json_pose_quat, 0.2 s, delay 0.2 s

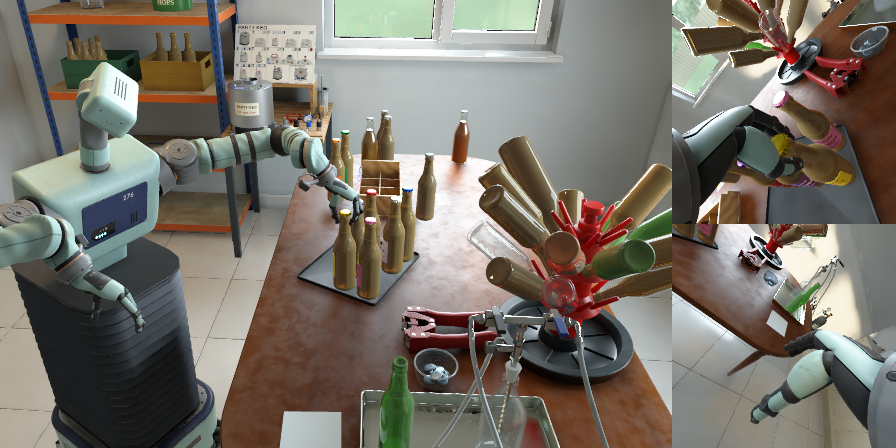R 469 -242 218, 0 0 -100, 94 34 0, 81, tips 13 -10 103, 18 89 104, 3 90 105. L 597 348 208, 0 -1 -100, -86 -51 0, 22, tips 13 -19 104, 20 -53 105, 5 -55 106. Base. Camera 1291 -691 899, -50 72 -49, 82 57 0
{"right": {"position": [0.469, -0.242, 0.218], "rotation": [0.001, 0.575, 0.818, 0.001], "gripper": 0.081, "thumb": [0.013, -0.010, 0.103], "index": [0.018, 0.089, 0.104], "middle": [0.003, 0.090, 0.105]}, "left": {"position": [0.597, 0.348, 0.208], "rotation": [0.002, 0.870, -0.493, 0.003], "gripper": 0.022, "thumb": [0.013, -0.019, 0.104], "index": [0.020, -0.053, 0.105], "middle": [0.005, -0.055, 0.106]}, "base": [0.000, 0.000, 0.000]}

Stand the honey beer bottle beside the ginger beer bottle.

{"right": {"rotation": [0.001, 0.575, 0.818, 0.002]}, "left": {"position": [0.594, 0.346, 0.233], "rotation": [-0.001, 0.872, -0.490, 0.001], "gripper": 0.004, "thumb": [0.014, -0.041, 0.098], "index": [0.019, -0.044, 0.102], "middle": [0.004, -0.045, 0.100]}}
